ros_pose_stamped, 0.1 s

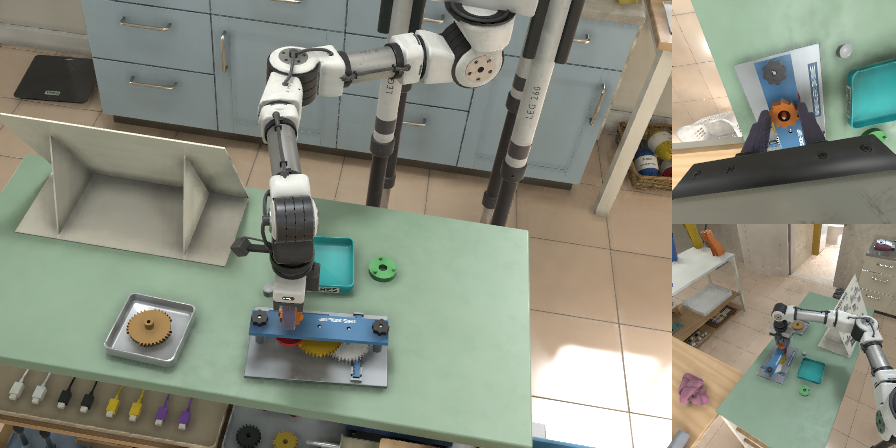R 784 -212 958, 0 0 -100, -99 -17 0, 38. Base. Camera 1568 -23 2008, -69 -11 -72, -22 97 6
pose: {position: {x: 0.7838, y: -0.2124, z: 0.9577}, orientation: {x: 0.764, y: -0.645, z: 0.001, w: 0.002}}
gripper: {position: 0.0379}
base: {forward: 0.0000, left: 0.0000, turn_left: 0.000}

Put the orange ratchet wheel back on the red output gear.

pose: {position: {x: 0.7838, y: -0.2124, z: 0.9415}, orientation: {x: 0.764, y: -0.645, z: 0.001, w: 0.002}}
gripper: {position: 0.0000}
